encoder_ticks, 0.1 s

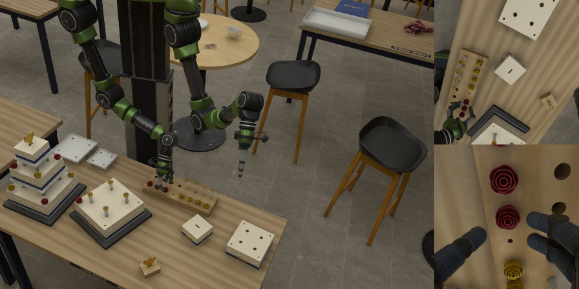R joints -72 13 62 -42 -74 -80, 287 202 806, 2 7 -100, -97 25 0, 38, tips 0 -28 146, 12 27 147, -12 27 147. L joints 49 23 117 29 -107 151, 439 550 1194, 0 0 -100, 100 4 0, 126, tips 0 75 145, 12 -74 147, -12 -74 147. Torso joints 768. Base. Camera 1623 569 2293, -75 -8 -66, -17 98 7
1223,2197,2755,1573,1211,1138,38,0,-28,146,12,27,147,-12,27,147,2600,2315,3375,2380,825,3766,126,0,75,145,12,-74,147,-12,-74,147,768,0,0,2048

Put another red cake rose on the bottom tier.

1223,2215,2692,1563,1243,1172,38,0,-28,146,12,27,146,-12,27,147,2600,2315,3375,2380,825,3766,126,0,75,145,12,-74,147,-12,-74,147,768,0,0,2048
